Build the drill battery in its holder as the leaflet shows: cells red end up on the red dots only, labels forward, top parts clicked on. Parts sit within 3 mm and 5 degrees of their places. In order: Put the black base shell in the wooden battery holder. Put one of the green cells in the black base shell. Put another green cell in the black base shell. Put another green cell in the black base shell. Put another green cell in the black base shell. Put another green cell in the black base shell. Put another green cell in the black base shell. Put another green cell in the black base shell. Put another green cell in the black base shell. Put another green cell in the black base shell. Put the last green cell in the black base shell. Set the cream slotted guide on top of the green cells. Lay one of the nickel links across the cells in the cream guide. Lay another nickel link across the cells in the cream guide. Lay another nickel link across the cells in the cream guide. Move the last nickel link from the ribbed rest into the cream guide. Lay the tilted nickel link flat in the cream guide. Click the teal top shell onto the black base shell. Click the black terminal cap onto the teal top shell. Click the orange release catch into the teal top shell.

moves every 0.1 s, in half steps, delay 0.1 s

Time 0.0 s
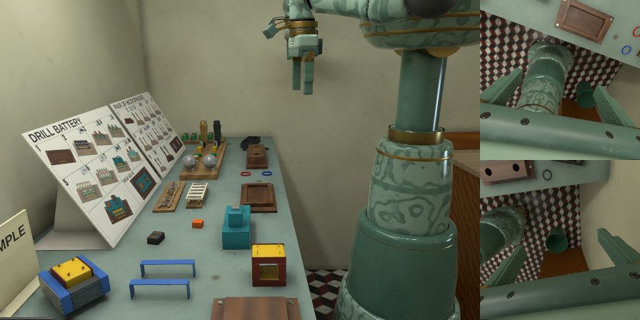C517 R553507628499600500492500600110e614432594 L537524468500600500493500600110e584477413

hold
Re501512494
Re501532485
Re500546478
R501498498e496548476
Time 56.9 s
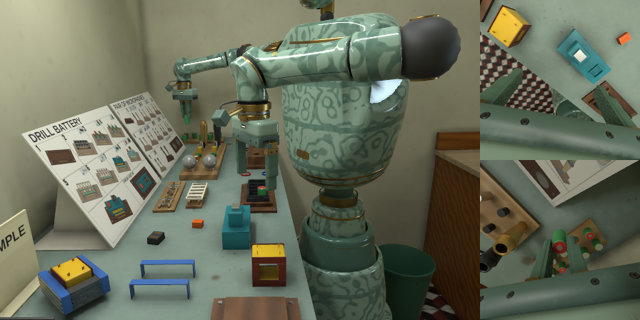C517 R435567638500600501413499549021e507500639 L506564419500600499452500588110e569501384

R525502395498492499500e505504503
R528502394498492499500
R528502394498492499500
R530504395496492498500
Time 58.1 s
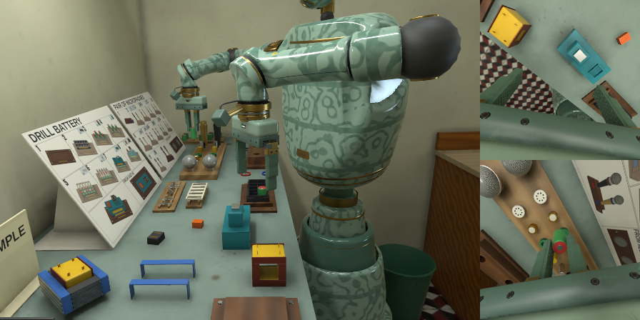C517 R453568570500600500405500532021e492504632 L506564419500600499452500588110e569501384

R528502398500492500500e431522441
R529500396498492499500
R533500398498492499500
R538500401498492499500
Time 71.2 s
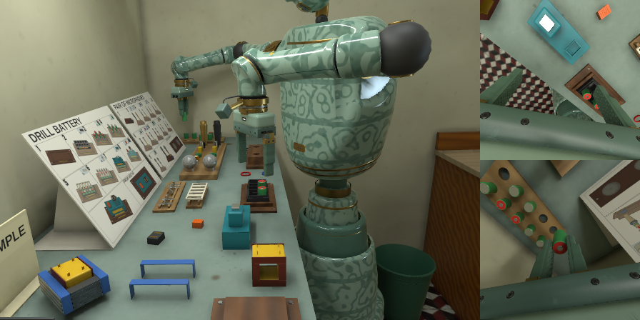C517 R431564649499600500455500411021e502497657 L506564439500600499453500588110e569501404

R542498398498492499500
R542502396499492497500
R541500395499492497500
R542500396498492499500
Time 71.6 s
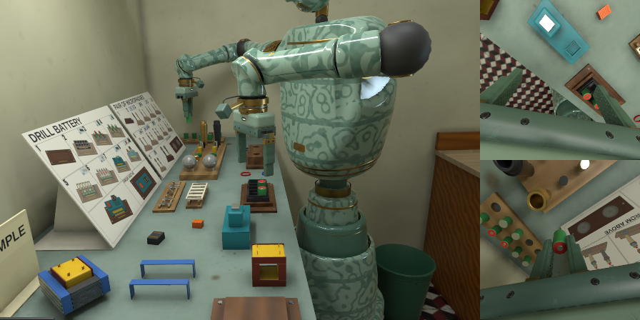C517 R440563626499600501461500408021e504494657 L506564439500600499453500588110e569501404

R542500396498492499500
R543500394498492499500
R542502396498492499500
R541502395499492497500
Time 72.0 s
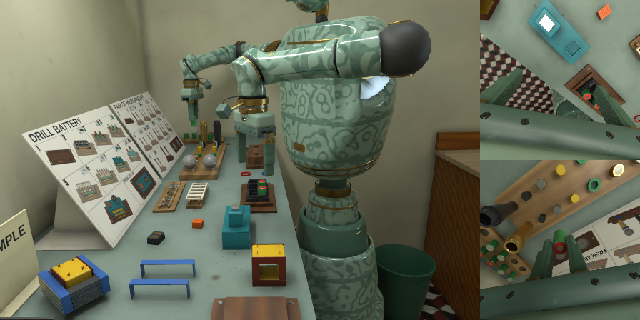C517 R449563604499600500467500406021e500496656 L506564439500600499453500588110e569501404

R541500395499492497500
R542500396498492499500
R542500396498492499500e434552447
R542500398500492500500
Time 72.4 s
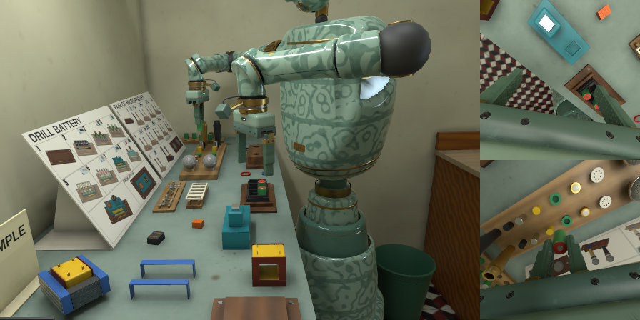C517 R458563581499600500472500404021e488507649 L506564439500600499453500588110e569501404

R540498397500492500500
R542500398498492499500
R543500399498492499500
R551498402498492499500
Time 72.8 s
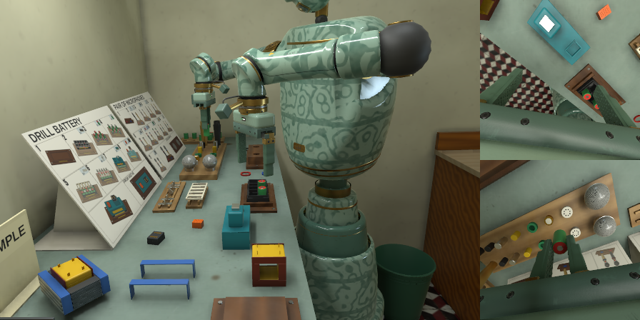C517 R467564558500600500478500402021e473517632 L506564439500600499453500588110e569501404

R556498405500492500500
R562498410500490500500
R571498416498490499500
R577498421498492499500
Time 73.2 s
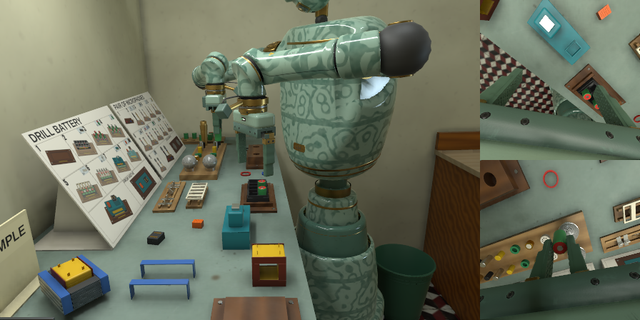C517 R482563535499600500486500401021e460521603 L506564439500600499453500588110e569501404

R582498426498492499500e487504388
R585500432498492499500e498506388
R592502442499492497500
R598506456499492497500
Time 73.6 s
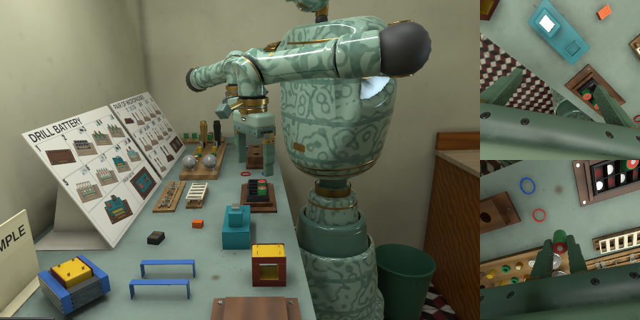C517 R498564521499600500492500400021e458521583 L506564439500600499453500588110e569501405

R583520470498492499500
R550538484498494499500
R523538493499496497500
R507520499
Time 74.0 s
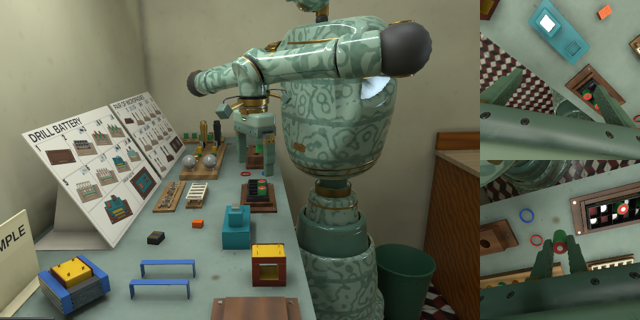C517 R513570516499600500497500400021e461523566 L506564439500600500453500588110e569501405

hold
hold
hold
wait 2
R501498503e501508503
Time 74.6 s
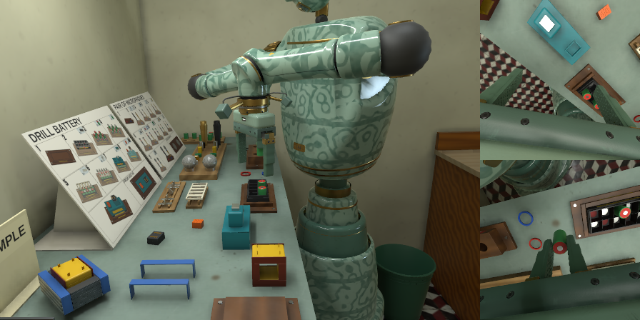C517 R513571516500600500498500400021e462526566 L506564439500600500453500588110e569501404

hold
hold
hold
R500500500 B501502500
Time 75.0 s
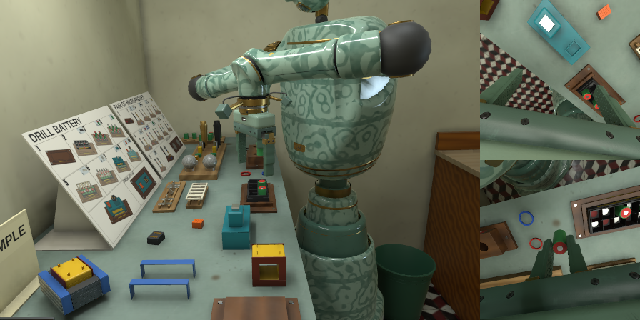C517 R513571516500600500498500400021e462527566 L506564439500600500453500588110e569501404

B506510500
B512521500
B516528501
B518530501
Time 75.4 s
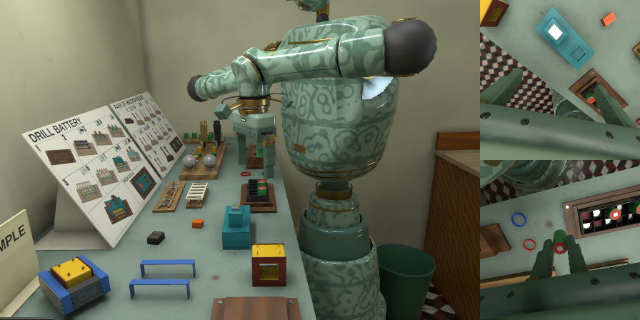C517 R513571509500600500498500400021e462527561 L506564432500600499453501588110e569501399

B517527501
B512520501
B506511500
hold
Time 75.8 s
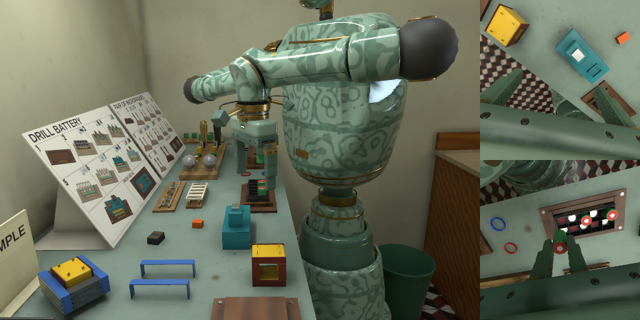C517 R512571496500600500498500400021e462527547 L505564419500600500452500588110e569501386

hold
hold
hold
hold
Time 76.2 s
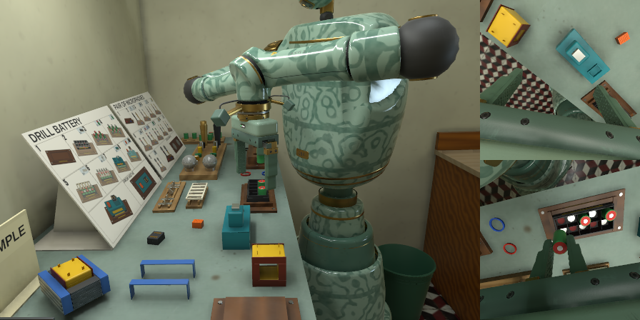C517 R512571496500600500498500400021e462527546 L505564419500600500452500588110e569501385

hold
R503522499
R502548496501502498500
R501556498
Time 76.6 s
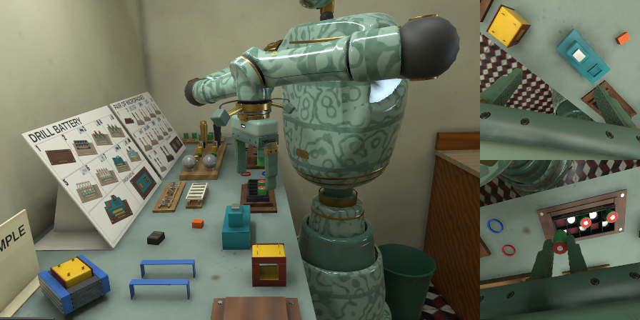C517 R512576495500600500497500400021e463532547 L505564419500600500452500588110e569501385

R500552500
R502538501e516542517
R502526501
R500526500
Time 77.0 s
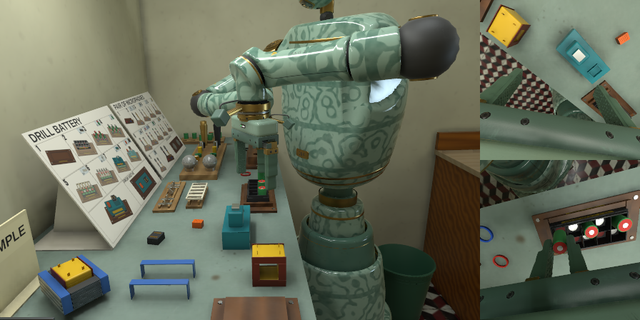C517 R512585495501600500497500400021e466539550 L505564419500600500452500588110e569501385

R499528502
R501522503
R502514501
R502508501
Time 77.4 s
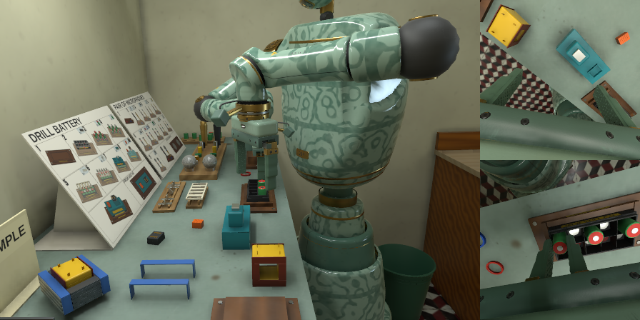C517 R512591495500600500497500400021e469545552 L505564419500600500452500588110e569501385

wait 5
R502498501
hold
hold
R502498501500500500510
R502498501500500500509
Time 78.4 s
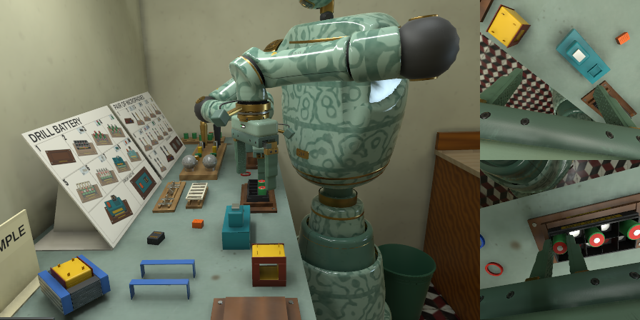C517 R512591495500600500497500400021e469545552 L505564419500600500452500588110e569501385

hold
R500500500
R500496500
R500474500
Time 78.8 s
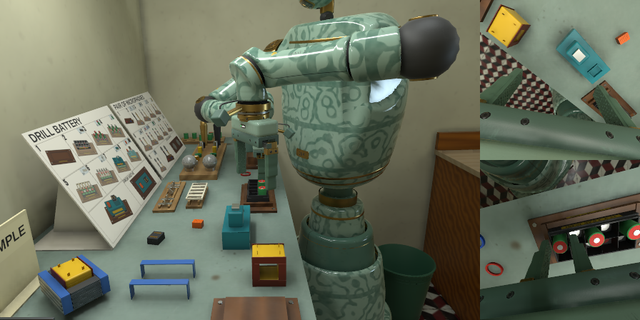C517 R513591495500600500497500400030e469545552 L505564419500600500452500588110e569501385

R500450500
R499424497
R499408493500502500505e473422467
R492422479500510500500e483432465
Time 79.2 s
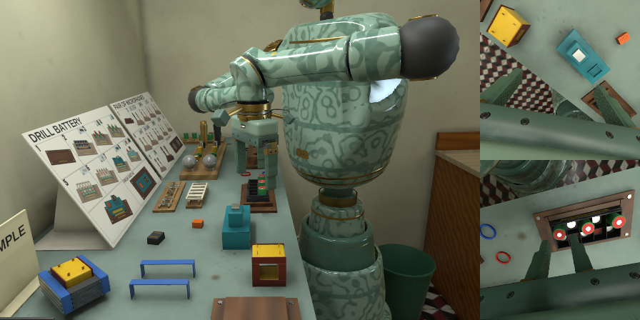C517 R512578495500600500497500400030e464536548 L505564419500600500452500588110e569501385

R485446462502520501500e490446464
R478468448502530501500
R476486444502534501500
R473494454502536501500
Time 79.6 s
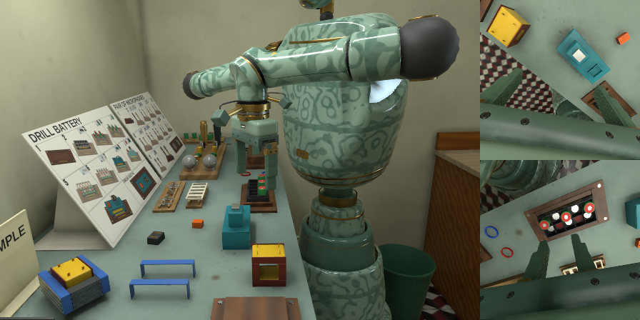C517 R509568486500600501479501402035e462523541 L505564419500600500452500588110e568501385

R470496470502536501500
R468498494501536503500
R463498513501538503500e487488527
R461496535501536503500e482492547
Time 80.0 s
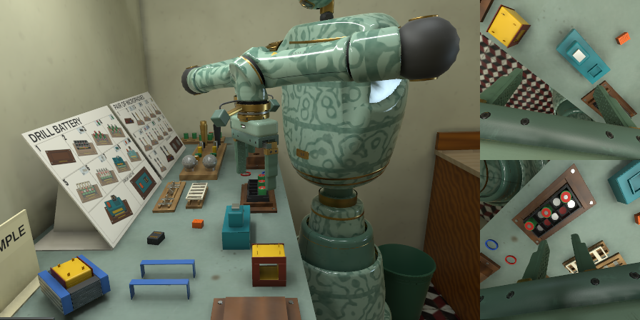C517 R500567482499600503449502414035e461518540 L505564419500600500452500588110e569501385

R459496549501536503500
R457496557501536503500
R458496560501536503500
R458496560501536503500
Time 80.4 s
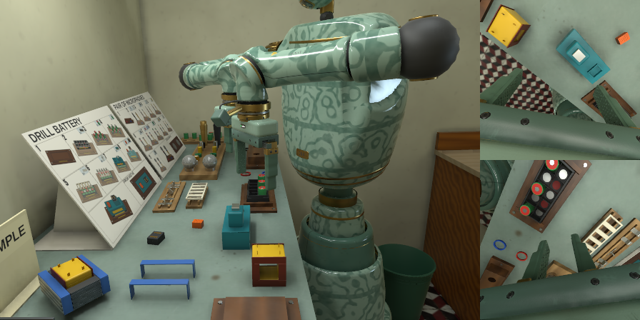C517 R491566494498600503428501431035e457515555 L505564419500600500452500588110e569501385

R457496557503536504500
R457496557503536504500e496490569
R459496558502536501500
R458496560501536503500
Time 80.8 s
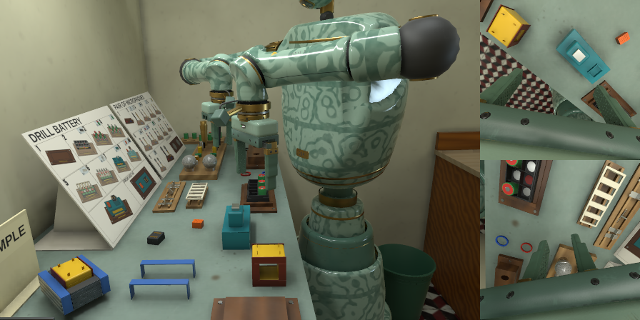C517 R483565505497600505413500451035e456513567 L505564419500600500452500588110e569501385

R457496559503536504500
R457496559503536504500
R458496560503534504500
R461496559502534505500
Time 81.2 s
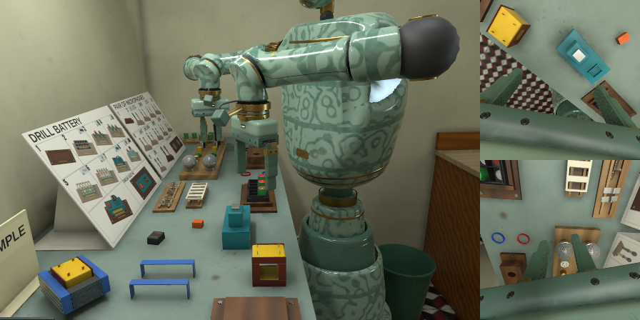C517 R473565518497600506403498477035e457510583 L505564419500600500452500588110e569501385

R461496559502536505500
R464494563501536503500
R467494564501536503500
R470494563502536505500
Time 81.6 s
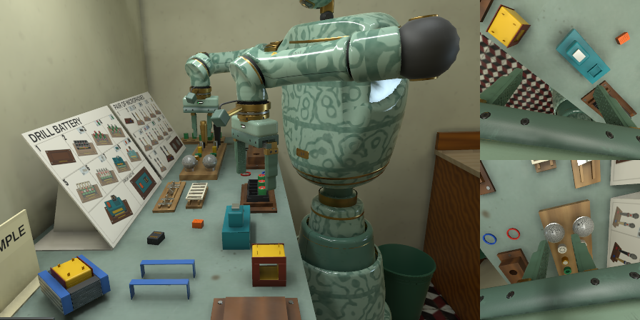C517 R465564532496600508400496504035e462507598 L505564419500600500452500588110e569501385

R474494565502536505500
R477492567500536504500
R481492568500536504500
R485492570502536505500
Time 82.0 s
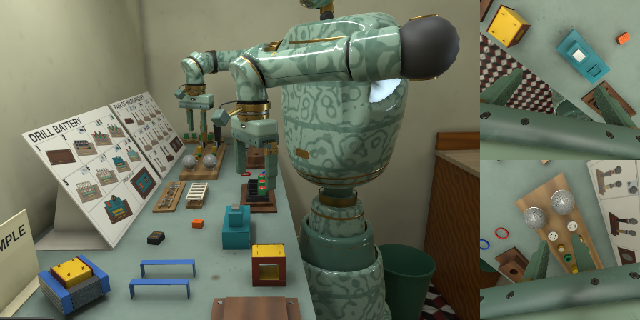C517 R459562546495599509406493532035e470506611 L505564419500600500452500588110e569501385

R486492571502536505500
R491494571502536505500
R495494571502536505500
R500494571500536504500
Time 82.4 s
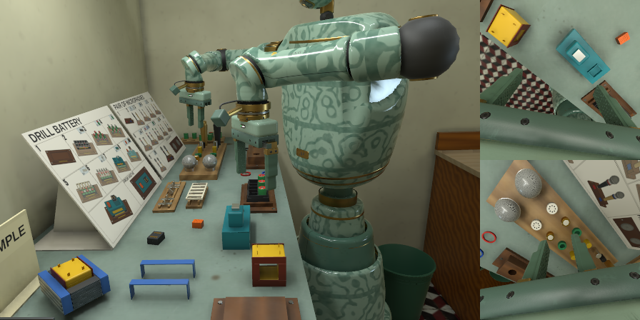C517 R456561562494599511418489557035e480504623 L505564419500600500452500588110e569501385

R502494572499536506500
R504496571501534507500
R509496570502534505500
R512496572500536504500
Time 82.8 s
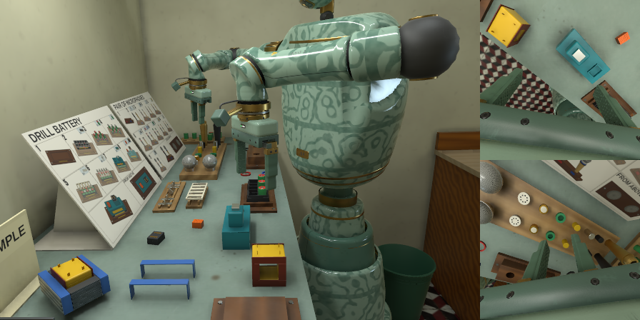C517 R457560577493599513437486577035e493503633 L505564419500600500452500588110e569501385

R512496572500536504500
R513496570499536506500
R515496571499536506500e568500521
R515496571501536507500e567502518
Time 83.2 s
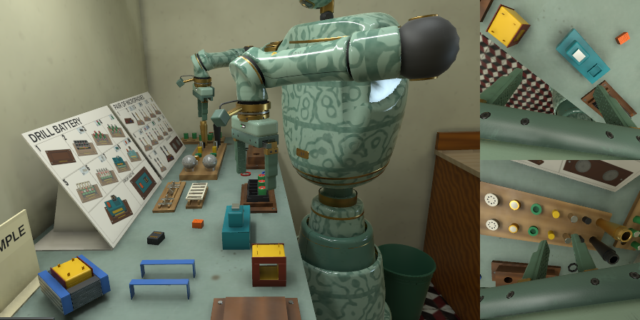C517 R460559593493599514462485591035e509502640 L505564419500600500452500588110e569501385

R512498572501536507500e566500516
R512498572499534506500e560498509
R513496570499534506500e560500509
R513494570499536506500e556502504
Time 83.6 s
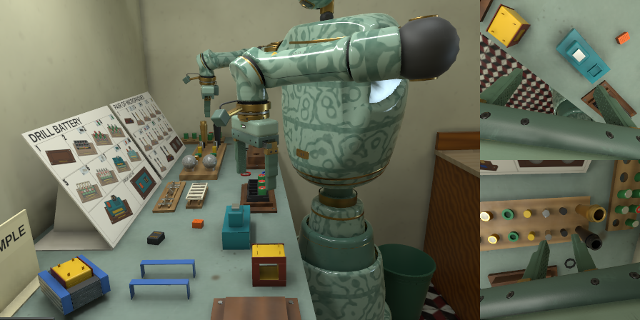C517 R462559609492598515488484598035e523502644 L505564419500600500452500588110e569501385

R515496571499536506500e550500502
R515498571499536506500e547502500
R512496572501536507500e547502500
R512496572501536507500e543504498
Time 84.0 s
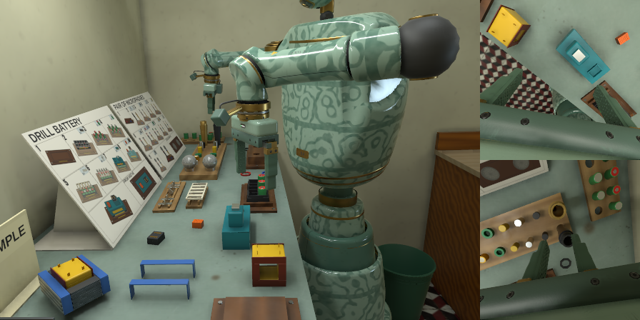C517 R465558625491598517517485597035e536503644 L505564419500600500452500588110e569501385

R513496570499536506500e537504497
R513496570498534508500e535504497
R513498570500534509500e530506497
R511500570500536509500e521506497
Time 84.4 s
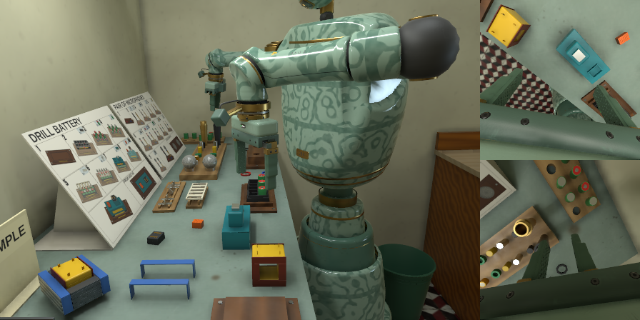C517 R468558641490598518543488589035e544503644 L505564419500600500452500588110e569501385

R508500563499534506500e514506498
R504500539500520504500
hold
hold
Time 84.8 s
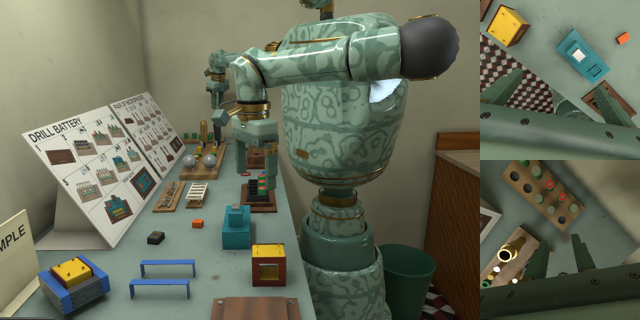C517 R469558652490598519560491579035e547505643 L505564419500600500452500588110e569501385

hold
hold
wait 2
R498500499
hold
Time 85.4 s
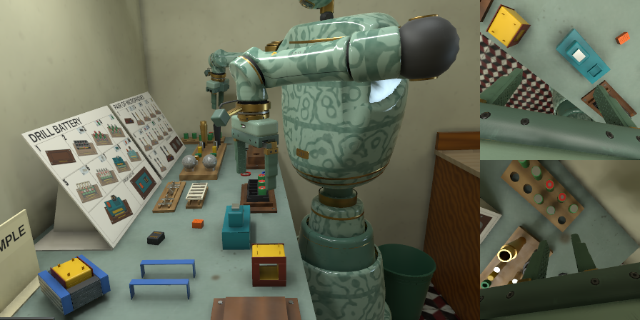C517 R469558652490597520560490579035e547505643 L505564419500600500452500588110e569501385

hold
hold
R495506524498514504500
R488514549499530506500
R478522556498536508500e474514503
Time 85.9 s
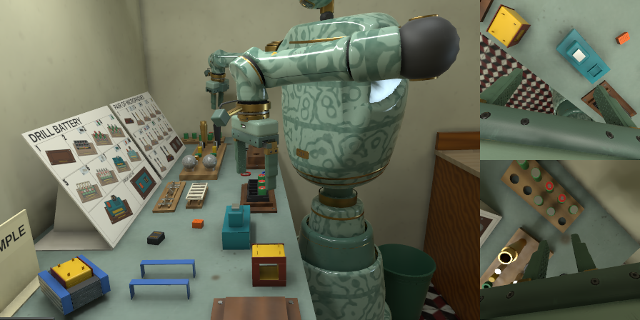C517 R469559654490598520564491576035e547505643 L505564419500600500452500588110e569501385

R471530553498536510500e470520503
R466534548498536510500e463518503
R466540544500534509500
R474556532501522507500
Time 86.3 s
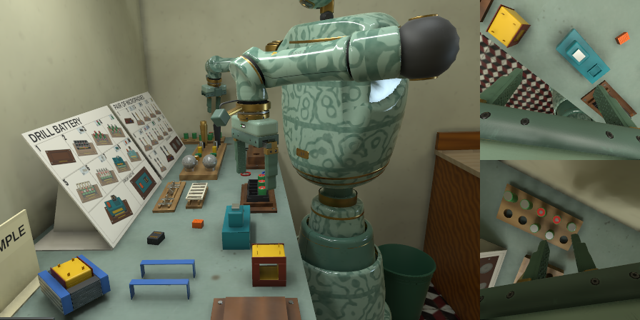C517 R463565665489597520583497556035e540508644 L505564419500600500452500588110e569501385

R484570519500512504500
R494564508e487522498
R499548502e492522498
R500530500e496516498
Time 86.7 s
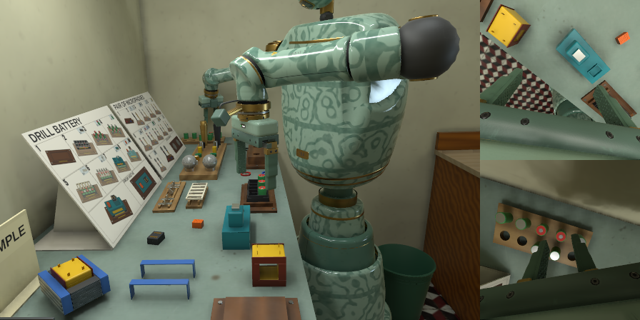C517 R459579670489597521589500546035e534512644 L505564419500600499452500588110e569501385

R500518500
hold
hold
hold
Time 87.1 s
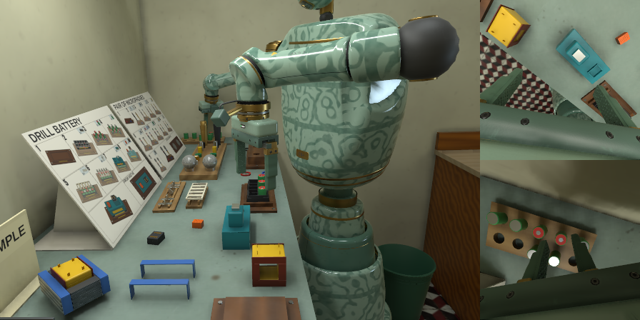C517 R458584670489597522589500546035e534514644 L505564419500600500452500588110e569501385

hold
R503520493
R505538489
R503538495
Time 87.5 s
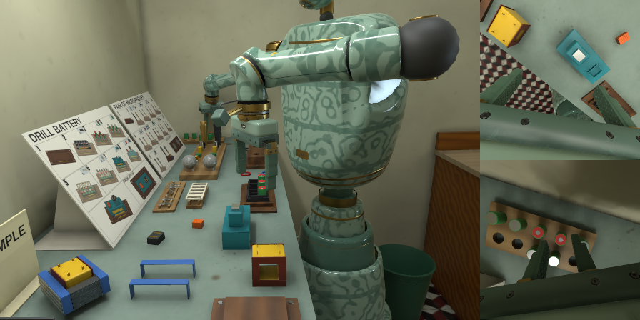C517 R459585670489597522589500546035e534515644 L505564419500600500452500588110e569501385

R499532502500500500500
R498524504
R499514502
hold
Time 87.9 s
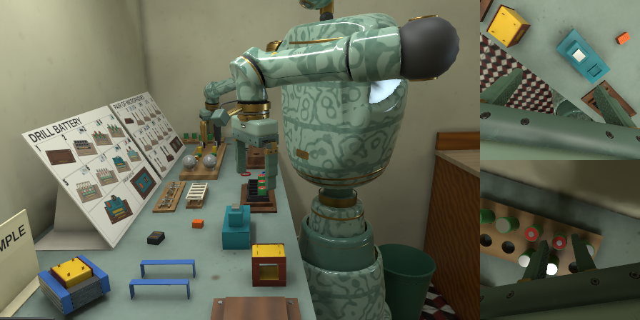C517 R459593669489597522589500546035e532516643 L505564419500600500452500588110e569501385

hold
R500500500500500500465
hold
hold
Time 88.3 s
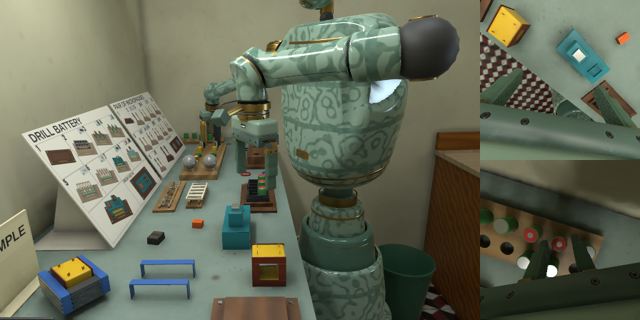C517 R459594669489597522589500546022e532516643 L505564419500600500452500588110e569501385

hold
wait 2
R500478500e509500500
R500456500e510492502
R502434492e514480502 Le500502500
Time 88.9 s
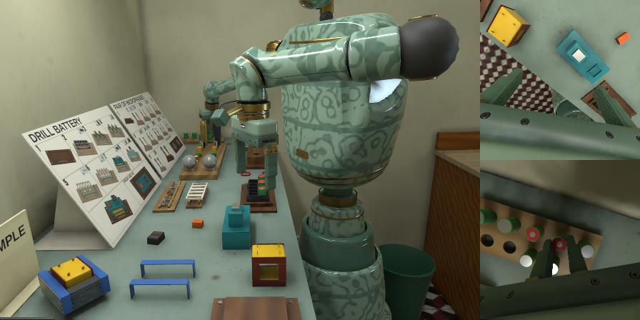C517 R458590669489597522589500546021e532516643 L505564419500600499452500588110e569501385

R500416487e514474502 Le500504500
R500404491e512468503
R500396500e510468502
R501394503e501468503
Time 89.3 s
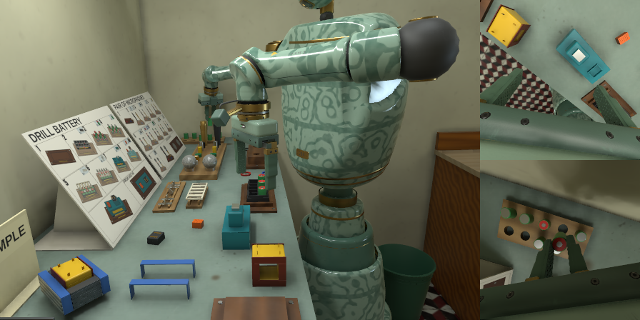C517 R459571668489597522589500547021e535511644 L505564419500600500452500588110e569502385

R496396498e495466502
R482414483499492497500e475470501
R463436465498482495500
R450464441499474493500
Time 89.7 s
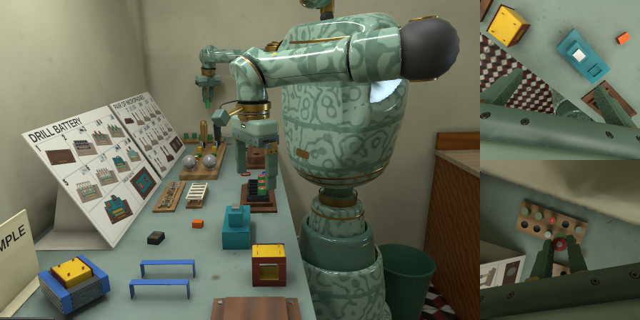C517 R456551665489597521586499550021e534504644 L506564419500600500452500588110e569502385

R450488419497468492500
R467498405497466492500e466498497
R487500397497466492500e477502498
R502500393496466494500e487500498
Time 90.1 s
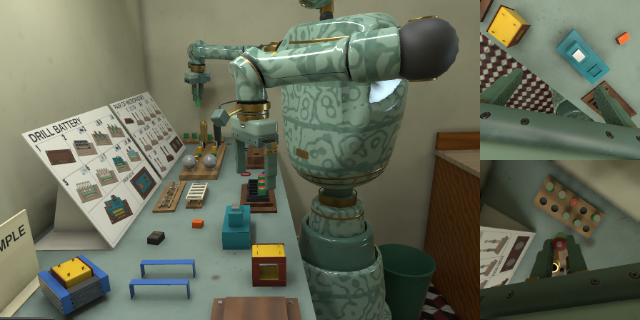C517 R447548647490598517572495570021e525501644 L505564419500600499452500588110e569501385

R509500392496466494500e486498498
R513500393496466494500
R513500393494466493500
R514500391494466493500
